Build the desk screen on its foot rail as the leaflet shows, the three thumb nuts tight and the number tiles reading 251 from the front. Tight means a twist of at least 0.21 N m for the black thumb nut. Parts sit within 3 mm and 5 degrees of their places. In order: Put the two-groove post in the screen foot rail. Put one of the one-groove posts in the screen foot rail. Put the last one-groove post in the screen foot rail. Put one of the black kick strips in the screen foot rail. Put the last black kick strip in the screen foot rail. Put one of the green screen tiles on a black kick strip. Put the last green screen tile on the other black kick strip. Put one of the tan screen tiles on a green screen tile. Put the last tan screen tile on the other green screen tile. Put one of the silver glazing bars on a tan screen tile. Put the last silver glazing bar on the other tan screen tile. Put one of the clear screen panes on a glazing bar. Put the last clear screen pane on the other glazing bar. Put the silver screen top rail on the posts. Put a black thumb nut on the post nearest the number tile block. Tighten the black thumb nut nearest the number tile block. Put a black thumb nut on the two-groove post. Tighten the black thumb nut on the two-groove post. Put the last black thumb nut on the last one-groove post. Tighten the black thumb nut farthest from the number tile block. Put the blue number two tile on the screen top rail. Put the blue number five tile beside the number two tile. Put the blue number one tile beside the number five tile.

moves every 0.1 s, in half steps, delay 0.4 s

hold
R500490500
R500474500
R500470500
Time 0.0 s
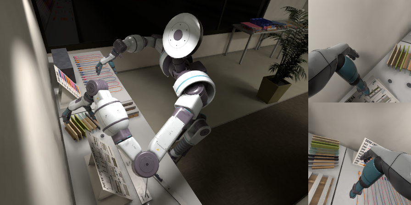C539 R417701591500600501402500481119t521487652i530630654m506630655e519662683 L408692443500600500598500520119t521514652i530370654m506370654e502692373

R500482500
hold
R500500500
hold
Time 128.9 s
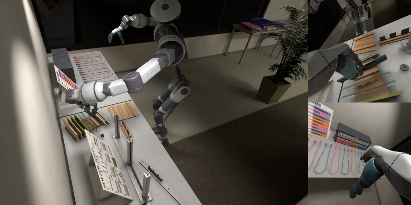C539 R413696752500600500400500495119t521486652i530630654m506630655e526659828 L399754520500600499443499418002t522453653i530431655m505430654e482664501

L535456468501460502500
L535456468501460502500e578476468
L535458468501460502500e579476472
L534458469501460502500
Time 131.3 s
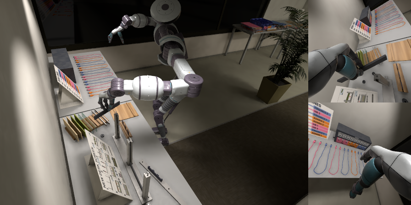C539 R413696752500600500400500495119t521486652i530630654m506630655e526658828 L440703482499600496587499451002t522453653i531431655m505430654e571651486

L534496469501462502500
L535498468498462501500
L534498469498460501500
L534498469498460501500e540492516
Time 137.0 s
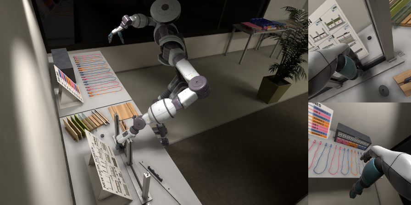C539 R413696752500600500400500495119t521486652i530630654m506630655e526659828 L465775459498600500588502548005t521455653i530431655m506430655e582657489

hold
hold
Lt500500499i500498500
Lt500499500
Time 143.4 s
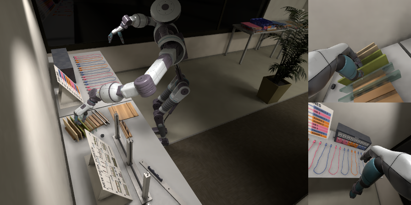C539 R413696752500600501400500495119t521486652i530630654m506630655e526658828 L378766508489599490570515569006t521455654i530429655m506428655e498663493

Lt502480493i500511496m500504497
Lt502480493i499512496
hold
L499500498501500497500m500506498
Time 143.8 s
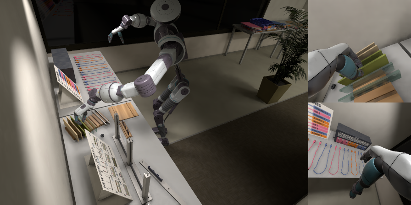C539 R413696752500600501400500495119t521486652i530630654m506630655e526658828 L378766508489599490570515569004t521455654i530431655m506431655e498662493

L499488496511500488500
L500470494520500480500
L509436484518500485500
L529414473508502493500
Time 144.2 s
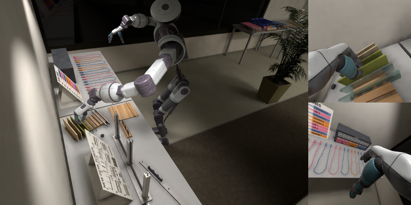C539 R413696752500600500400500495119t521486652i530630654m506630655e526658828 L378765508489599490570515569002t521453653i529431655m506430654e498662493

L550412457499504498500
L565428445498506501500
L573442436500506500500
L573446431500506500500
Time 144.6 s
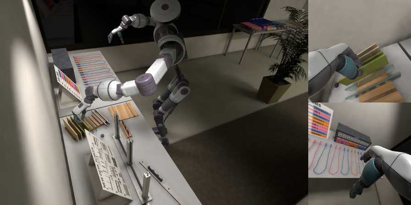C539 R412697752500600500400500495119t521486652i530630654m506630655e526658828 L380755505498600500571502570002t521453653i529431655m505431655e503658491

L575448431
L578448432497504499500
L578448432497506499500
L575448431498506501500
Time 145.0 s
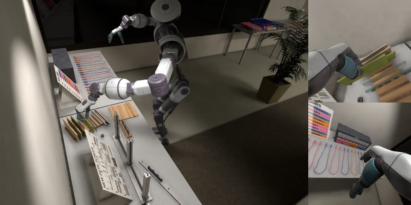C539 R413696752500600500400500495119t521486652i530630654m506630655e526658828 L394742493498600498574503567002t521453653i529431655m505431655e523655485

L577454430500506500500
Re500498500 L579458429500506500500e597506504
L580460427497506499500e594508507
L579460429498506501500e593510511
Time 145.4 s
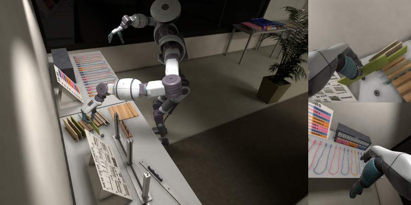C539 R413696752500600500400500495119t521486652i530630654m506630655e526658828 L410732480498600497577504564002t521453653i529431655m505431655e543653483

L579460429498506501500e586506514
L581464429500506500500e580508516
Re500504500 L580460427500506500500e574506518
L580458427498504501500e571508519
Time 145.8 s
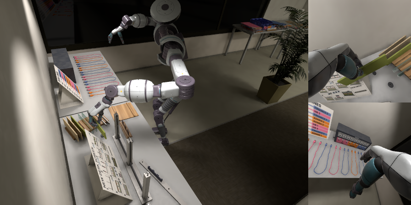C539 R413696752500600500400500495119t521486652i530630654m506630655e526658828 L424724467497600496579505561002t521453653i529431655m505431655e558654484

L581462429497504499500
L579460429498506501500
L578460428498506501500
L580462427498506501500e552506520
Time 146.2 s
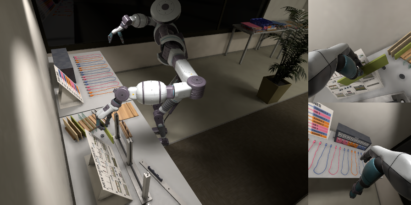C539 R413696752500600500400500495119t521486652i530630654m506630655e526659828 L442716451497600495582506558002t521453653i529431655m505431655e578656488

Re497496499 L580462427498506501500e545510518
L580460427498506501500e538508516
L581464429499506498500e528508513
L579458429498504501500e526506512
